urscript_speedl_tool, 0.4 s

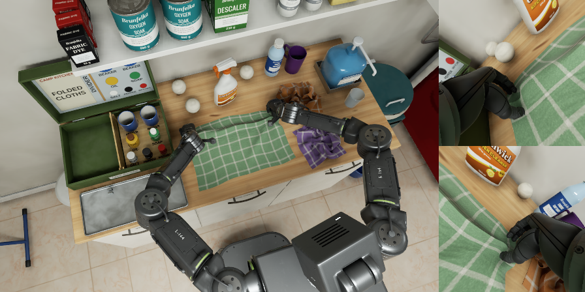R 234 1163 610, -1 100 2, -31 -2 95, 30, tips 12 13 105, 18 55 106, 3 56 105, -10 50 102, -24 43 92. L -102 1164 500, 0 100 2, 27 2 -96, 34, tips 12 -10 104, 17 -53 106, 4 -58 105, -10 -49 102, -23 -75 91. Base. Camera 2077, 1 93 37, 100 -1 0

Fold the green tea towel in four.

speedl(in_tool([-0.001, 0.001, -0.003, 0.00, 0.00, 0.00]), a=5) # right
rq_move(229) # right
set_thumb([0.000, -0.006, 0.000]) # right
set_index([0.001, -0.014, 0.000]) # right
set_middle([0.000, -0.015, 0.001]) # right
set_ring([0.000, -0.015, 0.000]) # right
set_little([0.000, 0.000, 0.000]) # right
speedl(in_tool([0.000, 0.000, 0.000, 0.00, 0.00, 0.00]), a=5) # left
rq_move(229) # left
set_thumb([-0.001, -0.013, 0.000]) # left
set_index([0.000, 0.013, 0.000]) # left
set_middle([0.000, 0.015, 0.000]) # left
set_ring([0.000, 0.015, 0.000]) # left
set_little([0.000, 0.000, 0.000]) # left
set_base([0.000, 0.000, 0.000])
